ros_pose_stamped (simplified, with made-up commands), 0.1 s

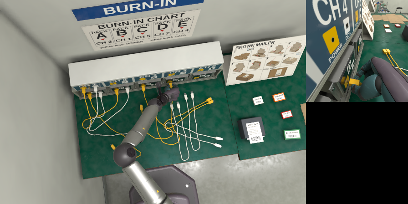R 726 -142 65, 61 -3 -79, -8 -100 -3, 3, tips 14 34 124, 15 60 126, 6 45 62, -10 43 56, -22 41 51. Base. Camera 363 34 1581, 18 -4 -98, -17 -99 0
pose: {position: {x: 0.7256, y: -0.1421, z: 0.0655}, orientation: {x: -0.946, y: 0.042, z: -0.321, w: 0.001}}
gripper: {position: 0.0031}
thumb: {thumb_x: 0.0140, thumb_y: 0.0345, thumb_z: 0.1239}
index: {index_x: 0.0155, index_y: 0.0600, index_z: 0.1257}
middle: {middle_x: 0.0064, middle_y: 0.0450, middle_z: 0.0623}
ring: {ring_x: -0.0096, ring_y: 0.0428, ring_z: 0.0559}
little: {little_x: -0.0218, little_y: 0.0414, little_z: 0.0510}
base: {forward: 0.0000, left: 0.0000, turn_left: 0.000}

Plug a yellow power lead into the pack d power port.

pose: {position: {x: 0.7275, y: -0.1407, z: 0.0656}, orientation: {x: -0.946, y: 0.040, z: -0.322, w: 0.002}}
gripper: {position: 0.0005}
thumb: {thumb_x: 0.0170, thumb_y: 0.0485, thumb_z: 0.1189}
index: {index_x: 0.0176, index_y: 0.0447, index_z: 0.1205}
ring: {ring_x: -0.0097, ring_y: 0.0431, ring_z: 0.0558}
little: {little_x: -0.0215, little_y: 0.0414, little_z: 0.0510}
base: {forward: 0.0002, left: 0.0000, turn_left: 0.000}
